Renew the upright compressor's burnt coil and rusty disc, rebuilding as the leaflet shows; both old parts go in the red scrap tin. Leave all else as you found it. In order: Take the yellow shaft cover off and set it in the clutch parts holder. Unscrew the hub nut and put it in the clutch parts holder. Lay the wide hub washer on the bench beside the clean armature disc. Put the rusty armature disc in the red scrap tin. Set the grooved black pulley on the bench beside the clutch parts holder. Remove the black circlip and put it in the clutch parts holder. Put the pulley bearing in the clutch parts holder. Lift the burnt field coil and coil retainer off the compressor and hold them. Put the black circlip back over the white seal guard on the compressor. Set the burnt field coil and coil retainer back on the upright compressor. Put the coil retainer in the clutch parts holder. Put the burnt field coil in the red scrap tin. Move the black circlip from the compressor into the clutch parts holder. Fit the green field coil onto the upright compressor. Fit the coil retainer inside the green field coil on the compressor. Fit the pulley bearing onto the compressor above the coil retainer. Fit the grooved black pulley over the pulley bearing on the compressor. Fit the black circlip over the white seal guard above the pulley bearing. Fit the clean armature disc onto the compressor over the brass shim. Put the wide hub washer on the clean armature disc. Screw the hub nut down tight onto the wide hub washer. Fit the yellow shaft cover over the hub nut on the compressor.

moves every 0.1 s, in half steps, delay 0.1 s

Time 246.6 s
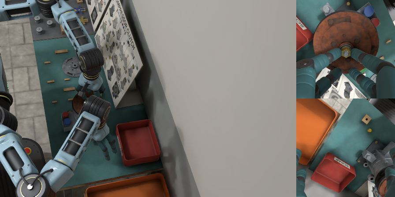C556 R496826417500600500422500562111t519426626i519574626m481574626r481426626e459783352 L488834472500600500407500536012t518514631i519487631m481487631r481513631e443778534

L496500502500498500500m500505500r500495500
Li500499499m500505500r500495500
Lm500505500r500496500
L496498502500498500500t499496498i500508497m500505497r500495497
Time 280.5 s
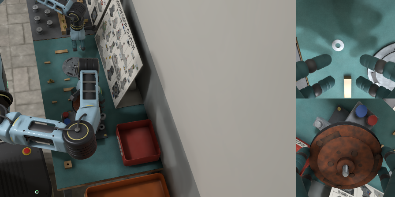C556 R486840468500600500421500561107t519438631i519562631m481562631r481438631e485776391 L465876568500600500524500403036t519526610i519474610m481476610r481524609e392803584

Rt500508502i500488503m500487503r500512503 L504410407499524502500i500501500e529476496
Rt500509502i500486503m500486503r500513503 L503410405499526502500i500501500e540476491
Rt500509502i500485503m500484503r500515503 L503410405499526502500i500500501e544476489
Rt500510502i500483503m500482503r500516503 L503412405499526502500i500499500e549478485
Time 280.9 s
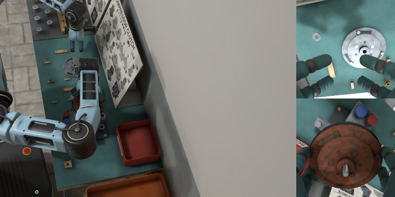C556 R486840468500600500421500561106t519439631i519561631m481561631r481439631e485776391 L466861553501600500510500401035t519526610i519475610m481475610r481525610e396799584

R497494498t500511503i500481504m500480504r500518504 L503412405499526502500
R497484498t499512503i500480504m500479504r500519504 L503412405499524502500
R500464497t499513503i500479504m500478504r500521504 L503410405499524502500
R498442499t499514502i500478503m500477503r500523503 L500410405500524500500
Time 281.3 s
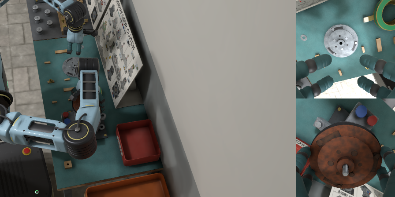C556 R486839467500600500421500561104t519440632i519560632m481560631r481439632e485775391 L467843534500600500493500400035t519526610i519474610m481475610r481525610e408794580

R500422497t499515502i500476503m500475503r500524503 L500410405500526500500
R502410497500502500500t499516502i500474503m500473503r500525503 L500416412500524500500
R515404493t499517503i500472503m500471503r500527503e489464495 L499442438499516502500
R528412488t499518503i500471503m500470503r500528503e489468495 L497470469499508502500
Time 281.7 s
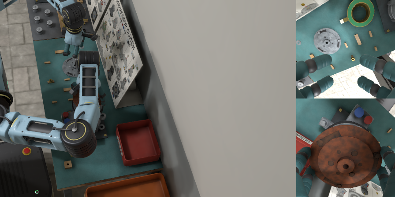C556 R486828467500600500421500561104t519440631i519560632m481561631r481440632e484772391 L468830520501600500480501402035t519526610i519474610m481475610r481525610e417789575

R548430480t499519503i500469503m500468503r500530503e490478490 L497492491
R567452474t499520503i500468503m500466503r500532503
R586480465t499521503i500466502m500465502r500533502
R597504458t499522503i500465502m500463502r500535502
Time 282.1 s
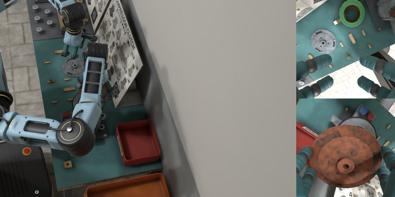C556 R496815464499600500421500562103t519440631i519560632m481560632r481440632e482768388 L468826516500600500476500403035t519526610i519474610m481475610r481525610e419788573

R601530456t499523503i500463502m500462502r500536502
R601548456t499524503i500462502m500460502r500538502
R597566458t499525503i500460501m500459501r500539501
R591578461t499526503i500459501m500457501r500541501
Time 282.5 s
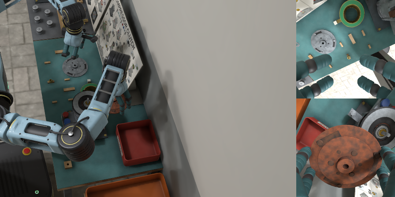C556 R514821456499600500421499562103t519440631i519560632m481560632r481440632e483773387 L468826516500600500476500403035t519526610i519474610m481475610r481525610e419788573

R584588463t499527503i501457501m501456501r501542501
R577594466t499528503i501456500m501454500r501544500
R571598469t499530503i501454500m501453500r501546500
R563600473t499531502i501453499m501452499r501547499
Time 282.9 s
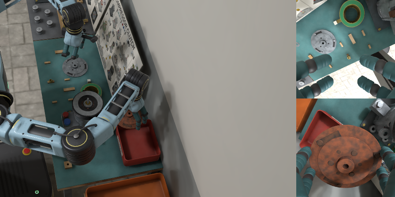C556 R528834451499600500421499562103t519441631i519560632m481560632r481440632e484778388 L468826516500600500476500403035t519526610i519474610m481475610r481525610e419788573

R549602478i501451499m501450498r501549499
R536604484t499532502i501450498m501448498r501550498
R521606490t498533502i501448498m501447497r501551498e508538523
R511604495t498534502i501447497m501446497r501553497
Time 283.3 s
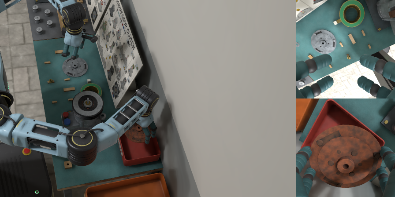C556 R538853447499600500422499562102t520441632i519560632m481560632r481440632e486786391 L468826516500600500476500403035t519526610i519474610m481475610r481525610e419788573

R503598500t498535501i501445496m501444495r501554496
R497590500t498536501i501444496m501443495r501556496
R496576499t498537501i501442495m501441494r501557495
R496560499t498538500i501441494m501440493r501558494
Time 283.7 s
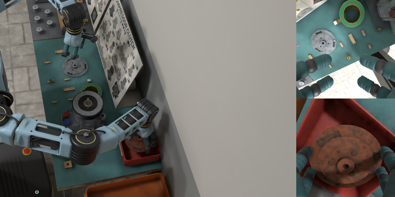C556 R540871446499600500422499562102t520441632i519560632m481560632r481441632e487793395 L468826516500600500476500403035t519526610i519474610m481475610r481525610e419788573

R494540501t498539500i501440493m501439492r501559493
R496522502i501440494m501439493r501559494
Ri501439493m501439493r501559493
R497500500i501439493m501439493r501559494
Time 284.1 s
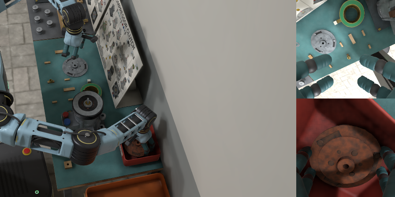C556 R540880446499600500422500562102t520441632i519560632m481560632r481441632e487797397 L468826516500600500476500403035t519526610i519474610m481475610r481525610e419788573

Ri501439493m501439493r501559494
Ri501440493m501439493r501559494
Ri501440493m501439493r501559494
Ri502439493m502439493r502559494
Ri502439493m502439493r502559494
R496494502i502439493m502439493r502559494
Ri502440493m502439493r502559494
Ri502440493m502439493r502559494
